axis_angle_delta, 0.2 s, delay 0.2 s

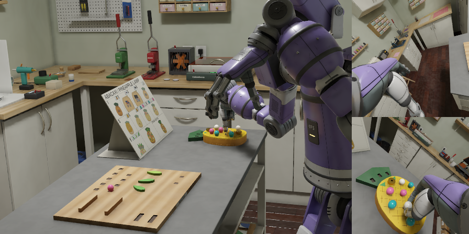R -28 -708 931, 0 0 -100, -53 -85 0, 8, tips 15 30 124, 16 61 125, 6 45 63, -10 43 56. L 427 234 1281, 0 0 -100, -100 0 0, 96, tips 15 12 123, 21 -106 124, 4 -106 125, -13 -107 122. Base. Camera 954 1235 1569, -35 -90 -26, -93 37 -4

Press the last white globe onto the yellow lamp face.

right position: 0.0 -0.2 -0.7; rotation: -0.75 0.66 -0.02 0.9; gripper: 0.0; thumb: 0.2 1.3 -0.4; index: 0.2 -1.2 -0.4; ring: 0.0 0.0 0.0
base: 0.0 0.0 0.0
